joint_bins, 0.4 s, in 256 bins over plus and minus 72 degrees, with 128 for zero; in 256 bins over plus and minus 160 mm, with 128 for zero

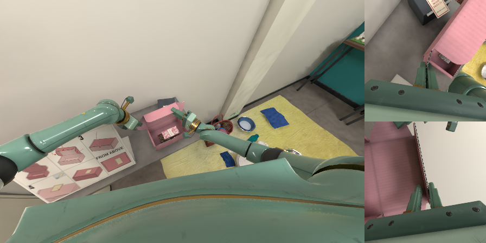R joints 19 24 -55 75 14 32 -94, 477 -22 1014, 70 71 12, -13 -4 99, 17. L joints 49 43 -74 101 73 -71 -151, 448 166 982, 27 -29 -92, -73 -68 0, 2. Torso joints 505. Base. Head -10 58. Camera 81 7 1531, 53 -10 -84, -17 -98 1

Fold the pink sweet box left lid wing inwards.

128 137 132 154 150 79 146 70 128 128 128 128 128 128 128 0 128 128 128 128 128 128
